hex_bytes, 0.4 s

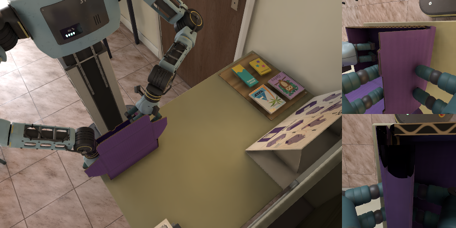R -311 952 394, 1 100 1, 80 -1 60, 3, tips 19 -10 107, 19 9 106, -19 9 106, -19 -10 107. L -159 840 510, -42 85 -32, 68 53 51, 39, tips 19 28 112, 19 -27 112, -19 -28 112, -19 27 112. Base. Camera 938, -4 83 55, 100 5 0

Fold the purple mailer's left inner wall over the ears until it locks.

8018027FF800800800FFF8008008008008008008008008008008008007FFBC557BA247F3807A63800800800800800800800800800800800800800800800
